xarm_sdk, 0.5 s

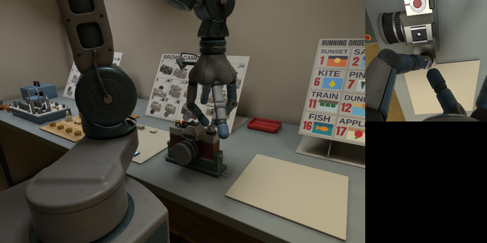R 395 -44 148, 0 -1 -100, 64 -76 1, 11, tips 0 -15 157, 124 0 138, 0 15 158, -124 0 138. Base. Camera -90 -313 350, 75 56 -35, 59 -81 -3
arm.set_servo_cartesian([395.4, -43.9, 147.7, 179.7, 0.1, 40.1])
arm.set_gripper_position(57)
arm.move_thumb(0.0, -15.1, 157.2)
arm.move_index(123.6, 0.0, 138.1)
arm.move_middle(0.0, 14.7, 157.7)
arm.move_ring(-123.6, 0.0, 138.1)
base.move(0.0, 0.0, 0.0)

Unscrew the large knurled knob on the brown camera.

arm.set_servo_cartesian([395.5, -43.7, 145.9, 180.1, 0.2, -28.7])
arm.move_thumb(0.0, -15.8, 157.4)
arm.move_index(123.0, 0.0, 138.5)
arm.move_middle(0.0, 14.5, 157.7)
arm.move_ring(-123.0, 0.0, 138.5)
base.move(-0.1, 0.0, 0.0)
